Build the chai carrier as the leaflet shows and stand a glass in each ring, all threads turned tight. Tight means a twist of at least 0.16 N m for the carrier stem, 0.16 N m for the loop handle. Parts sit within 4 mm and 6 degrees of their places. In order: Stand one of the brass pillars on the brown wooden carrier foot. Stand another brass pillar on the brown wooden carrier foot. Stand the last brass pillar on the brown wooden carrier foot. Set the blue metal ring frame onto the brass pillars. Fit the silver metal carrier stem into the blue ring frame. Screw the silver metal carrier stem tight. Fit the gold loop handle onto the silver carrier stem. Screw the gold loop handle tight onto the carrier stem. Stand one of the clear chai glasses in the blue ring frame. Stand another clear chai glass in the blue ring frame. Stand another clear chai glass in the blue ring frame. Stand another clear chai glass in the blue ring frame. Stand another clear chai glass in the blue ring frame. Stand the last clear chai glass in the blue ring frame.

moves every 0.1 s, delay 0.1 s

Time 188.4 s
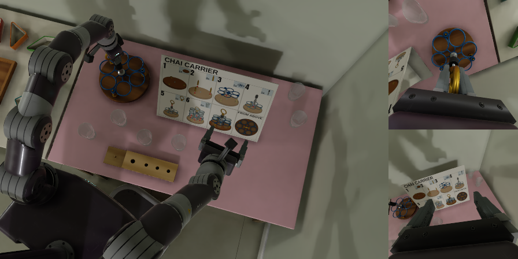C576 R527772314533564569590500457094e474686239 L428829401500600499440500580021e410729349

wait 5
L499500499501500499500
L499501498
L499502498
L499503498
L499504499
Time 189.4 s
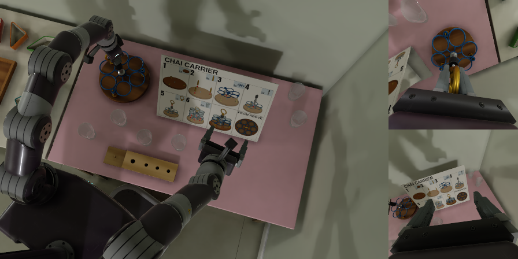C576 R527772314533564569590500457094e474686239 L428830401500600500440500580021e410729349

L500504499
L500504499
L500505499
L499505499
hold
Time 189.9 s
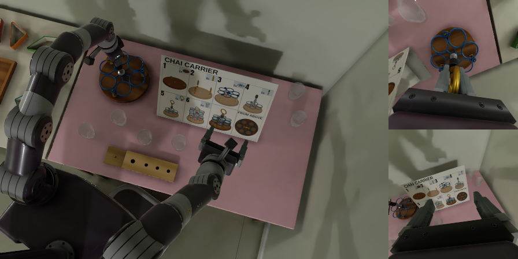C576 R527772314533564569590500457094e474686239 L428833401500600500440500580021e410731350

L500500499
hold
hold
L500500499
L500502499
L500501499500505500500
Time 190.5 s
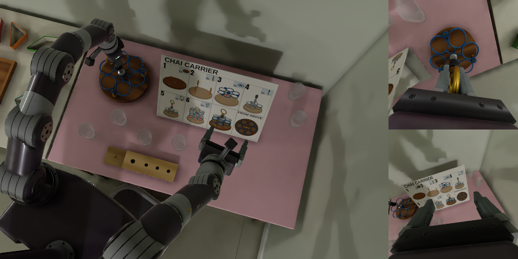C576 R527772314533564569590500457094e474686239 L428835401500600500440500580021e410732351

L500501499501514500500
L500501499501530500500
L500501499500545500500
L500501499500551500500
L500501499501552500500
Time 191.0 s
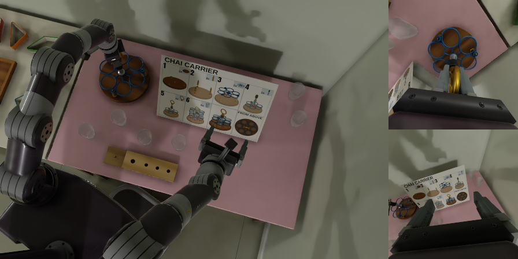C576 R527772314533564569590500457094e474686239 L428835401500600500478500598021e410732351

L500501499501553500500
L500501499501553500500
L500501499501553500500
L500501500501553500500
L500501500501553500500
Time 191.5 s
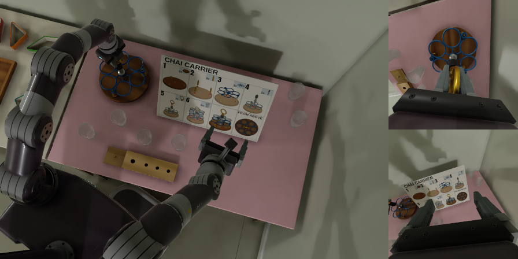C576 R527772314533564569590500457094e474686239 L428835401500600500570500572021e410732351

L500501500501549500500
L500501500501531500500
hold
hold
hold
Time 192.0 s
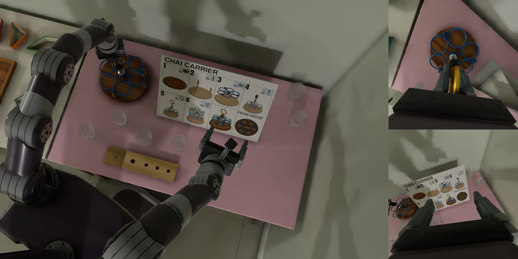C576 R527772314533564570590500457094e474686239 L428835401500600500599500513021e410732351

L500502500500501499540
hold
L500500499501500500500
hold
L503488501
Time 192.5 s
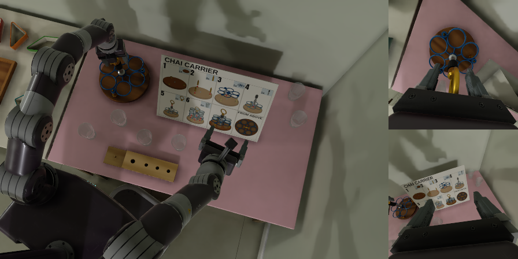C576 R528772314533564569590500457094e474686239 L428835401500600500599500513061e410732351

L509468506
L512461512500497500500
L511471518500492500500
Re501501501 L508486516500491500500e504508508
L504495508500494500500e502505506
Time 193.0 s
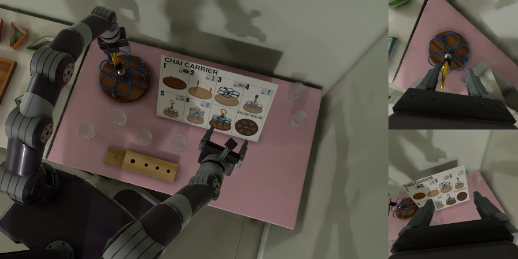C576 R527772314533564570590500457094e474686239 L433822406500600501598500518061e412730350

L501499502
hold
hold
hold
L507498503503496499500
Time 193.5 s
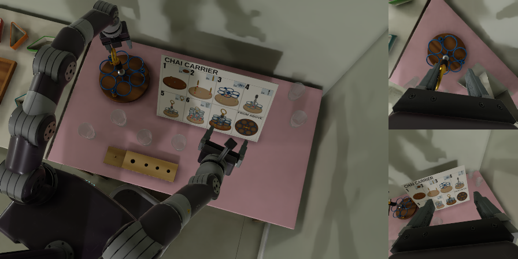C576 R527772314533564569590500457094e474687239 L433821409500600501597500523062e412731351

L514498505506492497500
L517498500507489496500
L516498492507488497500
L512498485504488498500
L508499480501488498500
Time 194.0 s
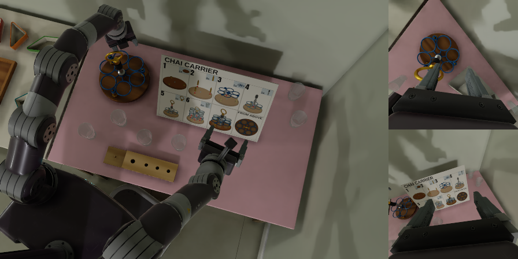C576 R527772314533564569590500457094e474687239 L440821410504599511593493537062e414727348

L501499481500488498500
L493499483499488498500
L486499488499488499500
L481499494499488499500
L477499502499487499500
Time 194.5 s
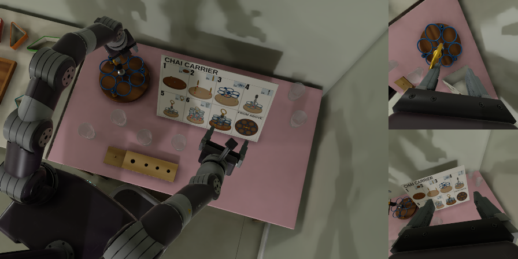C576 R528772314533564569590500457094e474687239 L439821401504599512582490557061e414720344

L476499509499488499500
L479499516500488499500
L483499520500488499500
L490499522499488499500
L498499521499488498500
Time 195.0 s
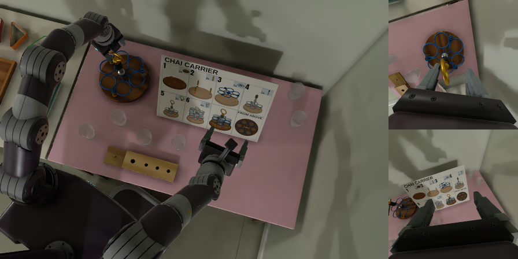C576 R527772314533564570590500457094e474687239 L428821407504599512566488575061e408722347

L506499516500489498500
L513498511501489499500
L517498504501488499500
L519499497500488499500
L517500490500488498500
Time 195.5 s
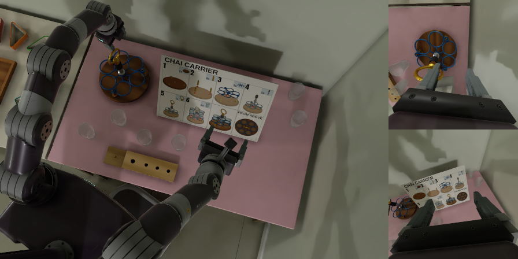C576 R527772314533564569590500457094e474687239 L432821415504599512547488588062e410729351

L513500485500488498500
L505499482499488499500
L498499482499488499500
L489500483499488498500
L481499486499488498500
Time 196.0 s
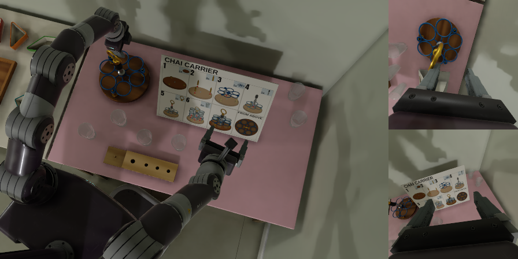C576 R527772314533564569590500457094e474687239 L437821409504599512525487596061e413725347

L475499492499488499500
L473499498499488499500
L474499505500488499500
L477499511500488499500
L485499515499489499500
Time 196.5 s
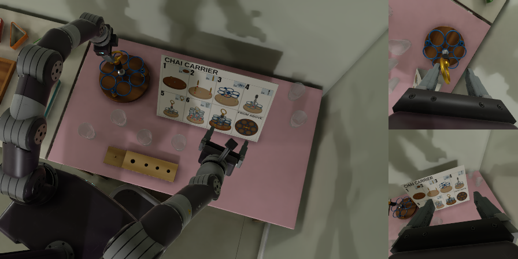C576 R528772314533564570590500457094e474687239 L425821406504599512502488599061e406720347

L493500516499489499500
L501499516500488499500
L509499515500488499500
L516499510500488499500
L519499504501488498500
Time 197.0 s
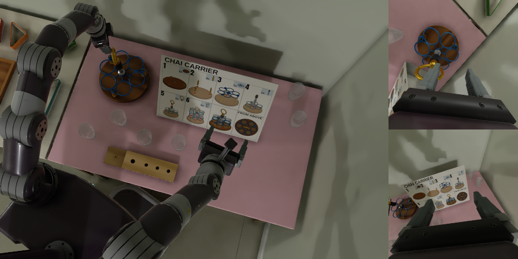C576 R527772314533564569590500457094e474687239 L422821414504599511479490597062e405726351

L518499496500488498500
L515499490500488499500
L509499484500488499500
L502500480499488498500
L494500478499488498500
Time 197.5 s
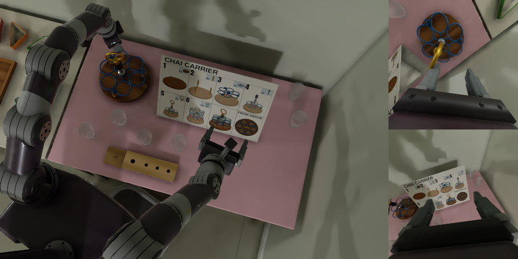C576 R527772314533564569590500457094e474687239 L430821413504599512457491590061e409726350

L486500478499488498500
L479500480499488499500
L476500485499488499500
L476500494499488499500
L478499502500488499500
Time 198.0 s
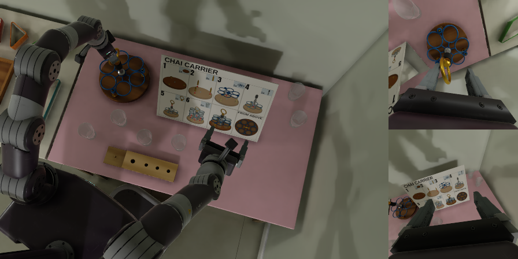C576 R528772314533564569590500457094e474687239 L423822403504599512437493578061e405718346

L484500508500489499500
L490500513499489499500
L497499517499488499500
L504499518500488498500
L511499515500488498500
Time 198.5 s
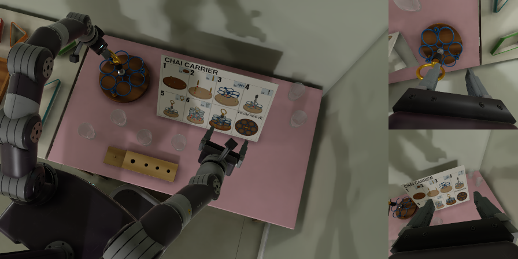C576 R527772314533564570590500457094e474687239 L416822407504599511421496562062e401720348

L515499510500488499500
L517499502500488499500
L516500494500488498500
L513500486500488498500
L509500479500488499500
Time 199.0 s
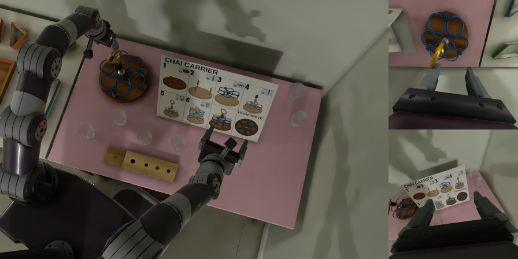C576 R527772314533564569590500457094e474687239 L423822411504599511409499542061e405724350

L503500474498488500500
L496500471495488500500
L490499473494488501500
L488499480495489501500
L502499496495493501500
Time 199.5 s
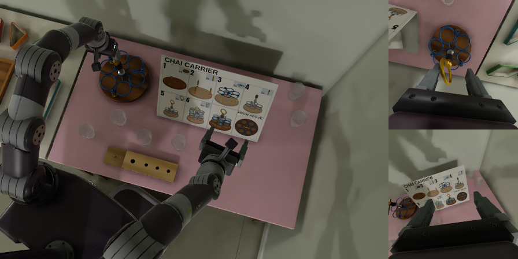C576 R528772314533564569590500457094e474687239 L423823399502600507402501520062e406718345

L518499510495498502500
L518499512
L510500506
L503499501
hold
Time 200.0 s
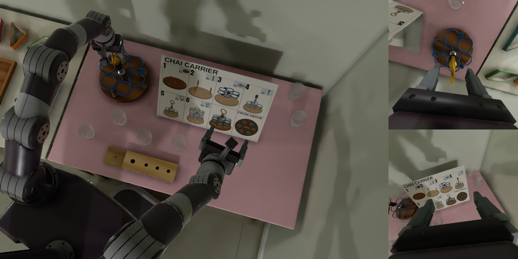C576 R528773314533564569590500457094e474687239 L428823401499600501401499514061e409723348

L499498499500500500460
L500499499499500500460
L500499499500500500460
L500499500500500500479
L500499499
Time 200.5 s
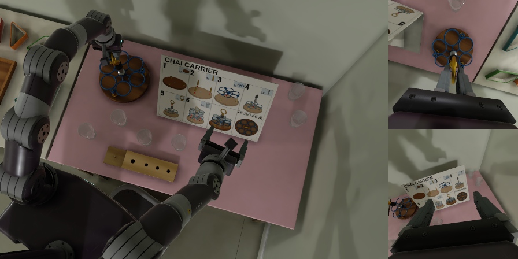C576 R527772314533564569590500457094e474687239 L428822401499600500401499514007e410724348

hold
L500499499501501500500
L500501499500508500500
L500502499500516500500
L500502499500525500500
